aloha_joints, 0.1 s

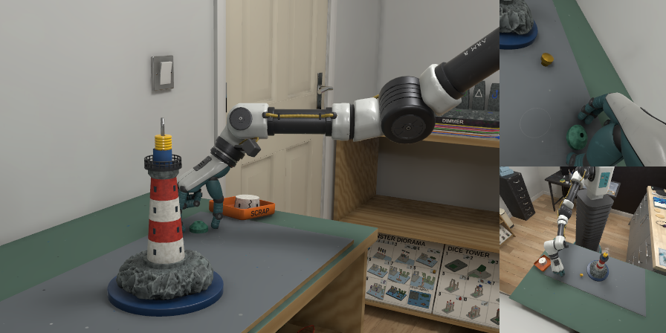R joints 30 40 52 50 -55 -28, 517 -570 874, 0 -1 -100, 100 0 0, 54, tips 15 13 125, 23 81 125, 7 81 125, -10 40 66, -21 39 59. Torso joints 432. Base. Camera 764 613 1268, -28 -93 -22, -96 29 1
[0.520, 0.692, 0.916, 0.866, -0.963, -0.490, 0.56, 0.015, 0.013, 0.125, 0.023, 0.081, 0.125, 0.007, 0.081, 0.125, -0.010, 0.040, 0.066, -0.021, 0.039, 0.059, 0.432, 0.000, 0.000, 0.000]

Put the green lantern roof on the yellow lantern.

[0.516, 0.691, 0.917, 0.866, -0.962, -0.488, 0.37, 0.015, 0.018, 0.125, 0.023, 0.076, 0.125, 0.007, 0.076, 0.125, -0.010, 0.040, 0.066, -0.021, 0.039, 0.059, 0.432, 0.000, 0.000, 0.000]
